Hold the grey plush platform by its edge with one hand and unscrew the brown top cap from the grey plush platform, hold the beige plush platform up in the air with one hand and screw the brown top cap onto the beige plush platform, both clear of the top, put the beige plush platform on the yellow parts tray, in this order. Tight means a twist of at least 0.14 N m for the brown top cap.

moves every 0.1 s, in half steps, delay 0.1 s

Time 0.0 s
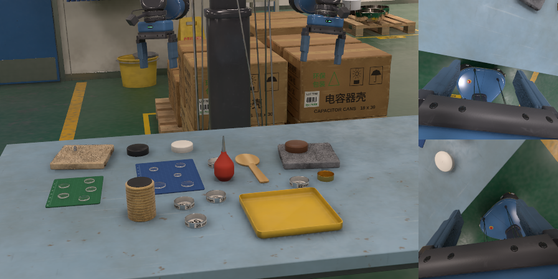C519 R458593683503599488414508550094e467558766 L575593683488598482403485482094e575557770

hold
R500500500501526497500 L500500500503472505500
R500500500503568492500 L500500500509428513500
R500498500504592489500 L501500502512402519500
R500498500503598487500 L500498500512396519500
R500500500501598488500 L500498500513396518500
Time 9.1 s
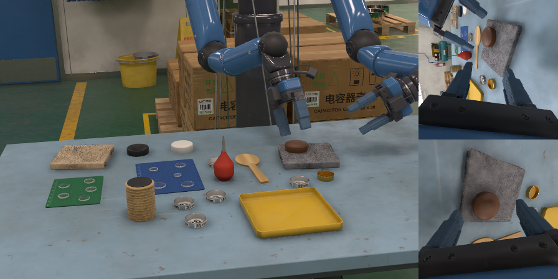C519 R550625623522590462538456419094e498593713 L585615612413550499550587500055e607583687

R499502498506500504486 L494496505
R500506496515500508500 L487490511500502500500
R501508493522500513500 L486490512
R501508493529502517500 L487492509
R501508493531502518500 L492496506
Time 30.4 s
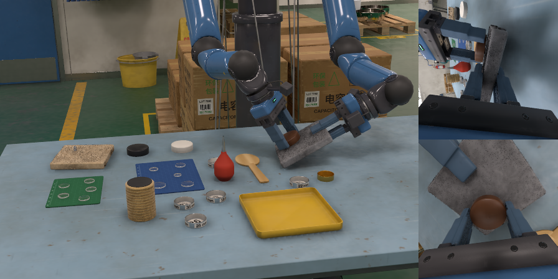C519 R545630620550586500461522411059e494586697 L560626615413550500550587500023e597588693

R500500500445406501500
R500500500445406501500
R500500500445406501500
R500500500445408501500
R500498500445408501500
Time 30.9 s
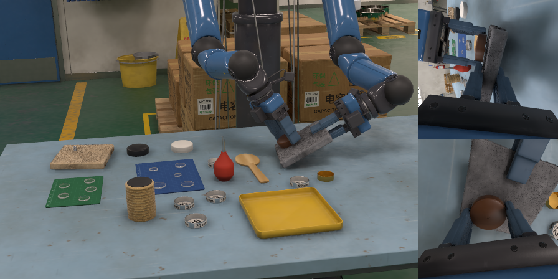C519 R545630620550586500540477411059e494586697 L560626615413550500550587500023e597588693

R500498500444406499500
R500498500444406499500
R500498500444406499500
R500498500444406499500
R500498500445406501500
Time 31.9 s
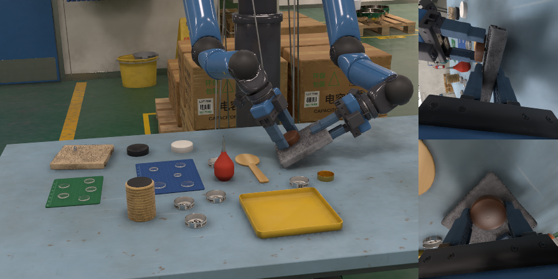C519 R545630620550587500539478589059e494586697 L560626615413550500550587500023e597588693

R500498500445408501500
R500498500445406501500
R500498500445406501500
R498498501446406500500
R498498501445406501500
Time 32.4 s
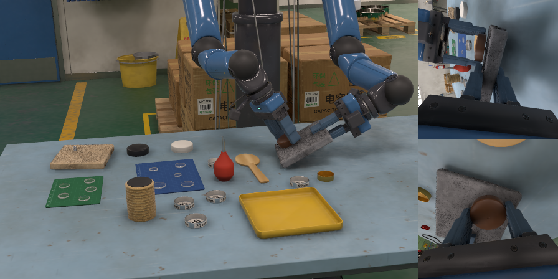C519 R545630620550587500452528583059e494586697 L560626615413550500550587500023e597588693

R500498500445406501500
R500498500445406501500
R500498500449414501500
R500498500469448500500
R500498500488482499500
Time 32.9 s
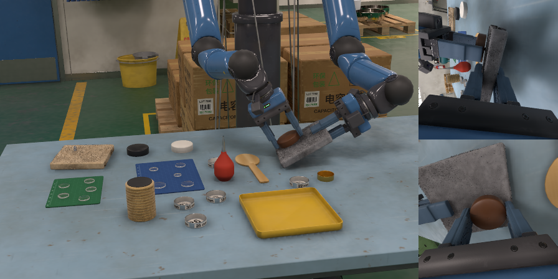C519 R545630620550587500413550496059e494586697 L560626615413550500550587500023e597588693

hold
hold
R498498501500500500510
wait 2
R500498500
hold
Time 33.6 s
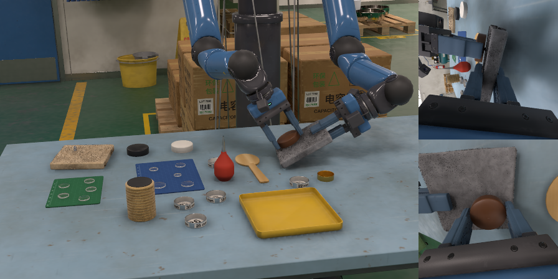C519 R545630620550587500414550487059e494586697 L560626615413550500550587500023e597588693

hold
R501500502503508501500
R501500502522542500500
R500500500544576498500
R498500501553590498500
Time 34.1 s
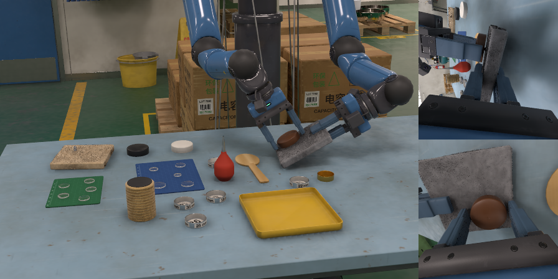C519 R545630620550587499413550495069e494586698 L560626615413550501550587500023e597588693

R498500501555594499500
R500500500555594499500
R501498502554594500500
R501498502554594500500
R500500500555594499500
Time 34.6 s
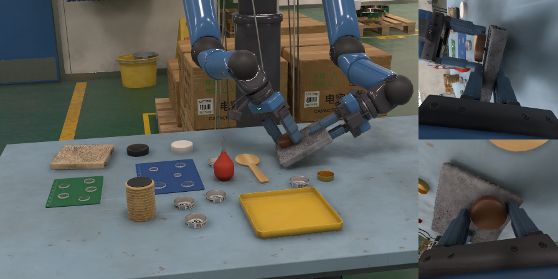C519 R545630620550586499450529582069e494586697 L560626615413550501550587500023e597588693

R500500500555594499500
R500498500554594500500
R501498502553592498500
R501500502553594498500
R498500501555594499500
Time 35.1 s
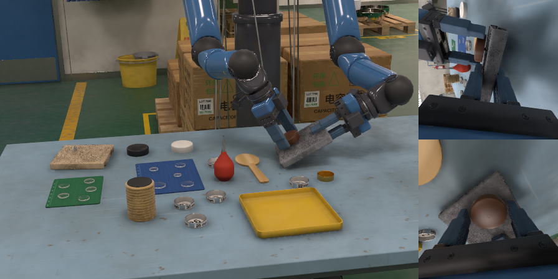C519 R545630620550586499544475586069e494586697 L560626615413550501550587500023e597588693

R498500501555594499500
R500498500554594500500
R501498502554594500500
R500500500555594497500
R500500500555594497500
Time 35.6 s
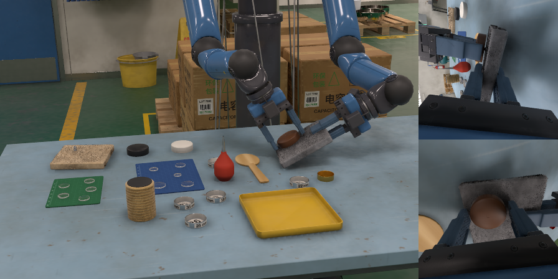C519 R545630620550587499587450499069e494586697 L560626615413550501550587500023e597588693

R500498500554592500500
R501498502554594500500
R501500502553594498500
R500500500555594497500
R498498501555594499500
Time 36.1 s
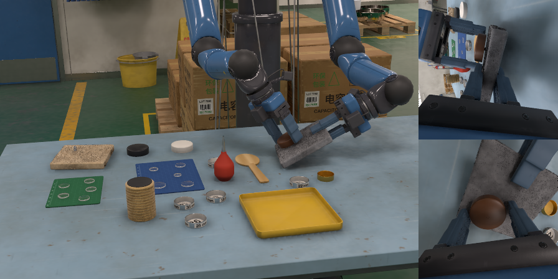C519 R545630620550587499542474413069e494586698 L560626615413550501550587500023e597588693

R498498501554594500500
R500500500554594500500
R501500502555594497500
R501498502555594497500
R500498500551586499500
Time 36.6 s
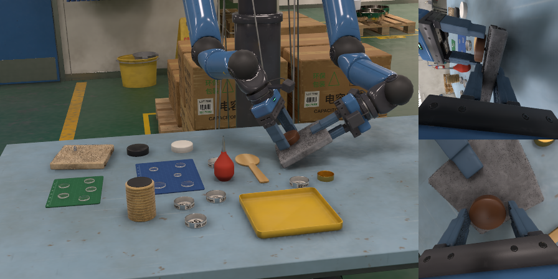C519 R545630620550586499456525414069e494586697 L560626615413550501550587500023e597588693

R500500500531554500500
hold
hold
R500498500500500500460
R500498500500500500460
R500498500500500500460
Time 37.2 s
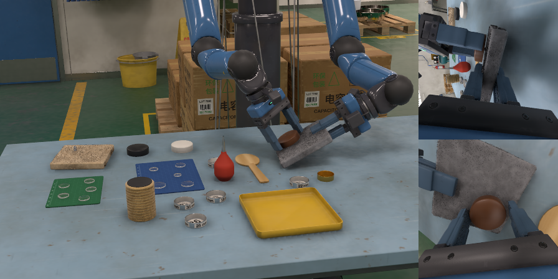C519 R545630620550586499426543448069e494586697 L560626615413550501550587500023e597588693

hold
R501500502500500500460
R498500501498500501490
R498500501496492500490
R498500501476460501490
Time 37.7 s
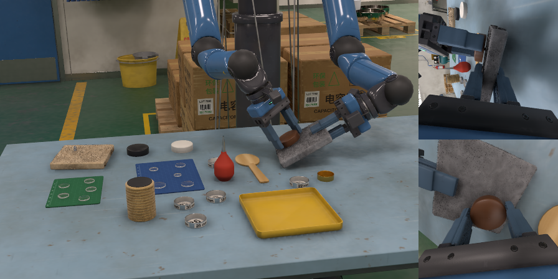C519 R545630620550586499427542447059e494586697 L560626615413550501550587500023e597588693

R498500501456424502500
R500500500447410502500
R498500501445408501500
R498500501445406501500
R499500498445406501500
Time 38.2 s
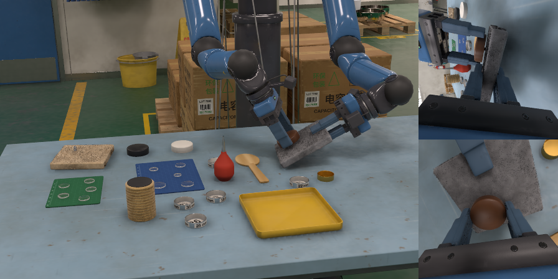C519 R545630620551586499478512403059e494586697 L560626615413550501550587500023e597588693

R499500498445406501500
R499500498443406502500
R499500498443408502500
R499500498445408501500
R499500498445408501500
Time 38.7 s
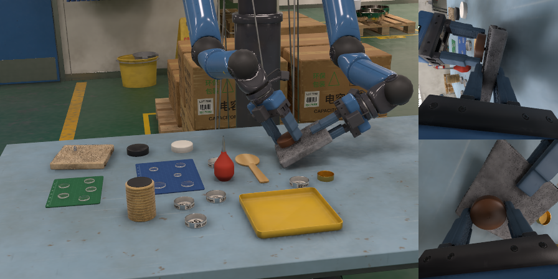C519 R545630621550587500568461438059e494586697 L560626615413550501550587500023e597588693

R499500498445408501500
R499500498444406499500
R501500497444406499500
R501500497444406499500
R501498497444406499500
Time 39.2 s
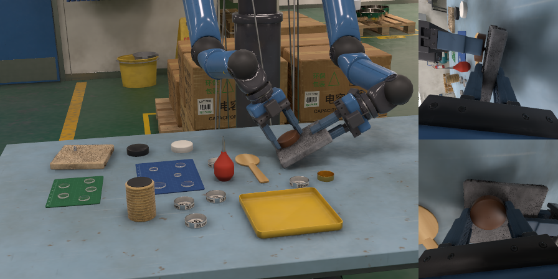C519 R545630621550587500580453537059e494586697 L560626615413550500550587500023e597588693

R501498497445408501500
R502498499445408501500
R500498500444406499500
R500498500444406499500
R500498500445406501500
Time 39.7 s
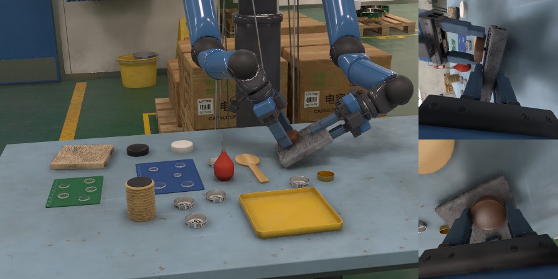C519 R545630620550586500513493599059e494586697 L560626615413550500550587500023e597588693

R500498500445406501500
R500498500445406501500
R500498500445406501500
R500498500445406501500
R500498500445408501500
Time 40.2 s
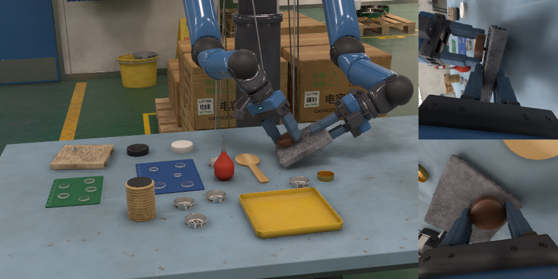C519 R545630620550587500432539562059e494586697 L560626615413550501550587500023e597588693

R501498502445406501500
R501500502449412501500
R500500500469446500500
hold
R498500501497498499500
